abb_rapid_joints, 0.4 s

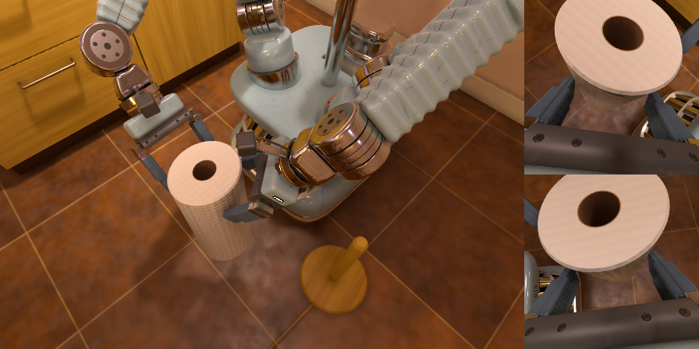R joints -38 32 -20 95 39 55 87, 494 92 547, -5 66 -75, 100 6 -2, 94. L joints -24 -3 -29 124 23 38 102, 457 188 550, 39 -53 -76, -80 -60 1, 94. Torso joints 96. Camera 601 405 1018, -35 -39 -85, -74 67 0
T_ROB_R: MoveAbsJ [-38.3,32.4,-19.5,94.7,39.0,55.5,86.7], vmax, fine, tool0;
T_ROB_R: g_MoveTo 94.0;
T_ROB_L: MoveAbsJ [-24.2,-2.7,-29.3,124.1,23.3,38.4,101.6], vmax, fine, tool0;
T_ROB_L: g_MoveTo 94.0;
Set_torso [96.1];

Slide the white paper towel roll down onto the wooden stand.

T_ROB_R: MoveAbsJ [-46.2,33.1,-16.3,93.0,38.2,55.5,93.2], vmax, fine, tool0;
T_ROB_L: MoveAbsJ [-18.4,-16.5,-29.0,126.7,13.0,46.2,108.2], vmax, fine, tool0;
